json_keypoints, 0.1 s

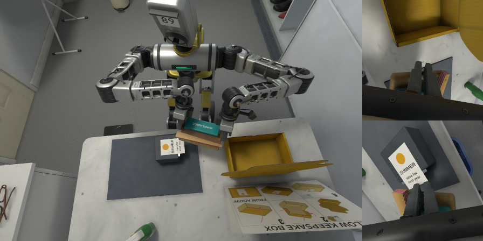R 381 -1 166, 38 -15 -91, -90 18 -41, 7. L 425 193 165, 41 -2 -91, 89 -22 40, 6. Base. Camera 671 91 910, -39 -11 -91, -9 99 -8
{"right": {"points": [335.1, 16.4, 275.0, 393.1, -3.9, 171.0, 369.0, 0.9, 160.1]}, "left": {"points": [376.1, 196.3, 274.9, 436.7, 190.4, 170.7, 413.6, 196.1, 160.2]}, "base": [0.0, 0.0, 0.000]}

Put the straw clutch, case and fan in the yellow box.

{"right": {"points": [335.2, 19.4, 277.0, 394.5, 1.1, 173.4, 369.0, 6.2, 161.8]}, "left": {"points": [373.9, 192.8, 275.9, 435.2, 184.9, 172.0, 410.4, 191.2, 160.7]}, "base": [0.0, 0.0, 0.023]}
